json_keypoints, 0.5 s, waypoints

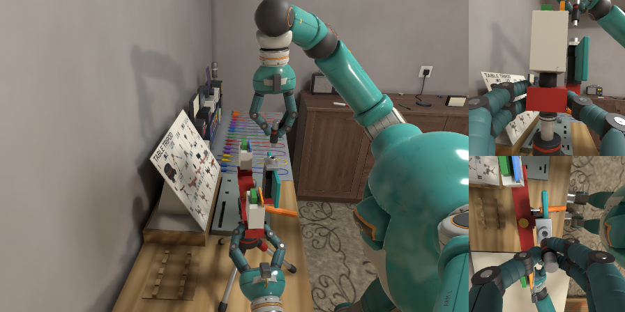R 410 -8 467, -7 -2 -100, -99 -12 7, 6, tips 0 -13 144, 12 8 146, -12 12 147. L 444 120 275, 18 -92 34, -98 -19 0, 35, tips 0 27 145, 12 -26 146, -12 -25 146. Base. Camera 453 655 747, 6 -88 -47, -100 -8 1
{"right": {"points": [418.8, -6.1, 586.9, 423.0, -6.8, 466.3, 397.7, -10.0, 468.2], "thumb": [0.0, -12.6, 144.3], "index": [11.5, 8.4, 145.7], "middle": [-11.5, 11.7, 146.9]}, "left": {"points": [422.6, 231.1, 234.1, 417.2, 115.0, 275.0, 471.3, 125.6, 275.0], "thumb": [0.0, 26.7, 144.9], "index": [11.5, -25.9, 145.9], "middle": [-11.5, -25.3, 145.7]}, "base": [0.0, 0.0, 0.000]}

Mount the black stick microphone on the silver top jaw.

{"right": {"points": [419.5, -7.6, 576.0, 421.6, -8.1, 455.6, 401.8, -10.4, 456.9], "thumb": [0.0, 9.4, 133.3], "index": [11.5, -7.6, 137.7], "middle": [-11.5, -11.3, 135.9]}, "left": {"points": [422.7, 229.5, 233.7, 425.1, 114.7, 274.2, 465.1, 122.7, 274.0], "thumb": [0.0, -8.2, 129.0], "index": [11.5, 1.1, 135.9], "middle": [-11.5, 3.7, 132.9]}, "base": [0.0, 0.4, 0.000]}
